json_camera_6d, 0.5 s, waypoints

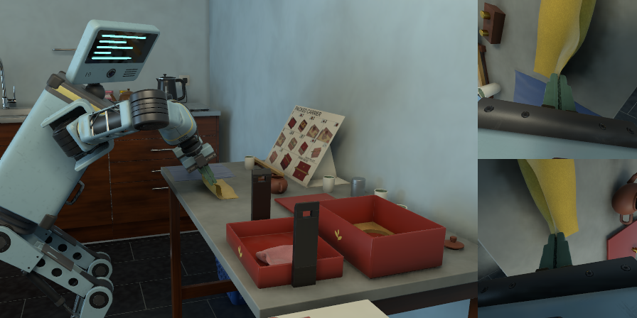R -92 76 1563, 47 82 33, 84 -53 14, 2. L -143 40 1731, 46 82 34, -84 53 -14, 2. Base. Camera 479, 1 -98 -22
{"right": {"position": [-0.092, 0.076, 1.563], "rotation": [-0.288, -0.209, 0.934, 0.835, -0.532, 0.139], "gripper": 0.002}, "left": {"position": [-0.143, 0.040, 1.731], "rotation": [0.298, 0.214, -0.930, -0.835, 0.531, -0.145], "gripper": 0.002}, "base": [0.000, 0.000, 0.000]}

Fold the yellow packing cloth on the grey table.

{"right": {"position": [-0.119, 0.099, 1.560], "rotation": [-0.288, -0.213, 0.934, 0.783, -0.614, 0.102], "gripper": 0.000}, "left": {"position": [-0.169, 0.063, 1.726], "rotation": [0.296, 0.220, -0.929, -0.785, 0.610, -0.106], "gripper": 0.001}, "base": [0.000, 0.000, 0.000]}
